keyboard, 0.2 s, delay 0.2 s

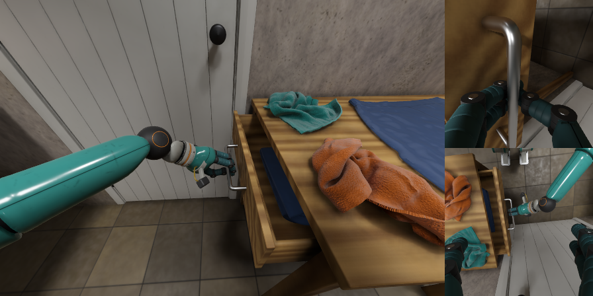R -22 -123 246, -1 100 0, -100 -1 0, 126, tips 0 -75 146, 12 74 147, -12 74 147. L 21 350 307, 71 66 25, -67 74 -3, 0, tips 0 -1 142, 12 -3 145, -12 -5 146. Base. Head 0 40. Camera 1048, 0 64 77, 100 0 0

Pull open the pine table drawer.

L> a21 s1
